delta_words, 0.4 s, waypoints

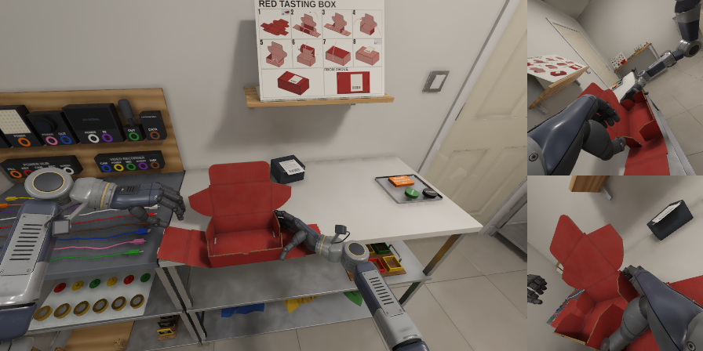R 30 529 424, -98 13 -14, -15 -5 99, 96, tips 14 -33 109, 21 126 110, 4 126 111, -12 122 112, -29 119 91. L -234 404 370, 42 90 13, -86 44 -26, 30, tips 15 -25 124, 21 -69 125, 4 -69 125, -12 -70 122, -28 -72 109. Base. Head -7 36. Camera 1397, 0 58 81, 100 0 0

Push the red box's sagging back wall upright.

R down 1 tipaway 0t500501501i500498501m500500500r500500500l500500500 L left 62 down 41 near 6 tipaway 6 ccw 9 tipright 16 open 1t500500500i500500500m500500500l500500500 B500500500
